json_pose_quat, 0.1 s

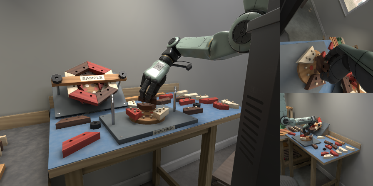R 329 326 110, 17 34 -92, -90 43 -1, 36, tips 20 28 148, 31 83 150, 8 83 150, -13 51 68. Base. Camera -355 251 281, 96 17 -22, 17 -99 -1
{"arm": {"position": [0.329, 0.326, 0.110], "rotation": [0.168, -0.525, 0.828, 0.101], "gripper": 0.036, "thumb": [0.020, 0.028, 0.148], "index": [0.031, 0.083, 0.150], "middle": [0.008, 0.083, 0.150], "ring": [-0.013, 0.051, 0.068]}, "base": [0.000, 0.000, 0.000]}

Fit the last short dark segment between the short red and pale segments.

{"arm": {"position": [0.292, 0.325, 0.108], "rotation": [0.147, -0.622, 0.760, 0.120], "gripper": 0.021, "thumb": [0.024, 0.068, 0.134], "index": [0.029, 0.063, 0.144], "middle": [0.007, 0.063, 0.142]}}
